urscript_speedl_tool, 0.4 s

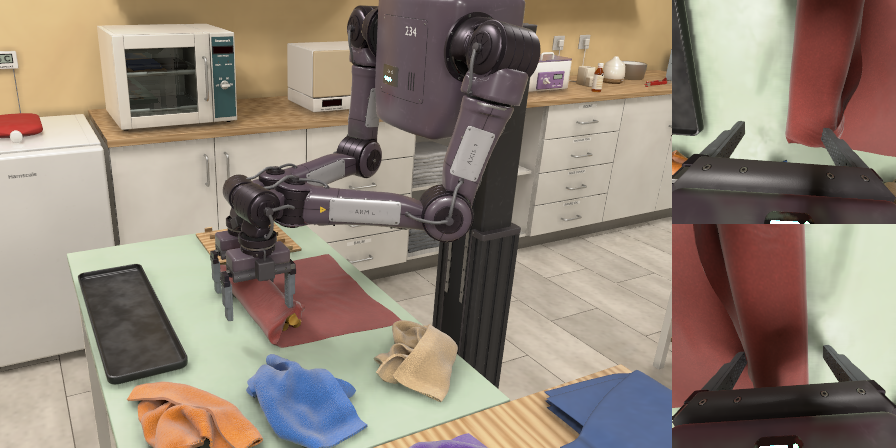R -189 663 1285, 0 100 0, -90 0 -44, 110. L -133 615 1090, 0 100 0, 89 0 45, 110. Base. Camera 1482, 1 38 93, 100 -2 0

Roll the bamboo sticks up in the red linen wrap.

speedl(in_tool([0.000, 0.000, 0.000, 0.00, 0.00, 0.00]), a=5) # right
rq_move(0) # right
speedl(in_tool([0.000, 0.043, 0.015, 0.00, 0.00, 0.00]), a=5) # left
rq_move(0) # left
set_base([0.000, 0.000, 0.000])
